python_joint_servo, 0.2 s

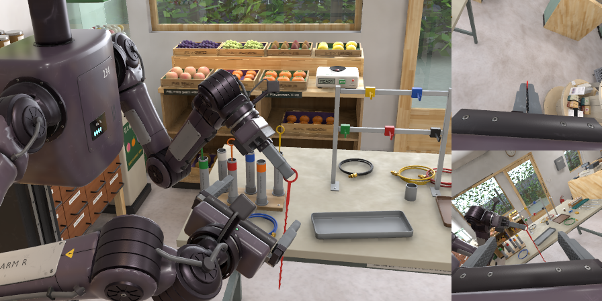R joints 13 67 4 95 -60 54 -110, 508 -281 1328, 27 96 -7, 87 -28 -42, 110. L joints 23 -6 -29 119 -24 -97 -121, 528 -39 1265, 67 -25 -70, -3 -95 30, 1. Torso joints 920. Base. Camera 606 -934 1723, -20 89 -42, 98 20 -4
right.servo_j([0.224, 1.171, 0.064, 1.665, -1.044, 0.942, -1.920])
right.gripper.move(0.110)
left.servo_j([0.395, -0.110, -0.510, 2.075, -0.413, -1.686, -2.107])
left.gripper.move(0.001)
torso.move(0.920)
base.move(0.000, 0.000, 0.000)

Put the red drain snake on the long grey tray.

right.servo_j([0.268, 1.176, 0.009, 1.637, -1.040, 0.950, -1.928])
left.servo_j([0.406, -0.112, -0.507, 2.049, -0.412, -1.675, -2.108])
left.gripper.move(0.000)
base.move(0.012, -0.002, 0.000)
